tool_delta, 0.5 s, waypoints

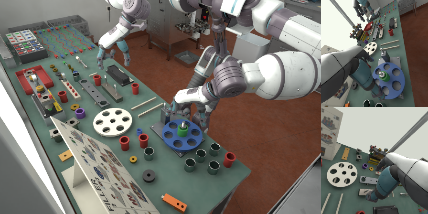R -186 485 814, 0 100 1, -95 0 -32, 61, tips 21 3 153, 21 113 154, 9 55 92. L 114 573 581, 0 100 0, 93 0 -36, 84, tips 21 13 152, 22 -129 153, 8 -54 94. Base. Camera 710, 2 67 75, 100 -3 0

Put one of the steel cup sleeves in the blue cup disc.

R500500500500500500499t500500500i500500500m500500499 L422542520500500500475t500482501i500519502m500500500
